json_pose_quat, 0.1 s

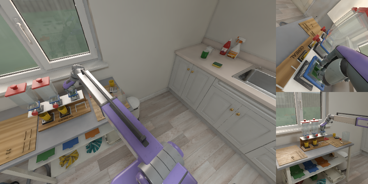R 866 196 222, 18 1 -98, 13 99 3, 0, tips 15 41 121, 24 54 121, 6 54 122, -8 29 65, -16 31 56. Base. Camera 23 125 874, 58 -41 -71, -58 -82 0
{"arm": {"position": [0.866, 0.196, 0.222], "rotation": [0.091, 0.065, 0.994, 0.010], "gripper": 0.000, "thumb": [0.015, 0.041, 0.121], "index": [0.024, 0.054, 0.121], "middle": [0.006, 0.054, 0.122], "ring": [-0.008, 0.029, 0.065], "little": [-0.016, 0.031, 0.056]}, "base": [0.000, 0.000, 0.000]}

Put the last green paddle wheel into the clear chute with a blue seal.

{"arm": {"position": [0.866, 0.196, 0.216], "thumb": [0.015, 0.051, 0.117], "index": [0.023, 0.049, 0.119], "middle": [0.006, 0.049, 0.120], "ring": [-0.008, 0.029, 0.063], "little": [-0.017, 0.031, 0.058]}}
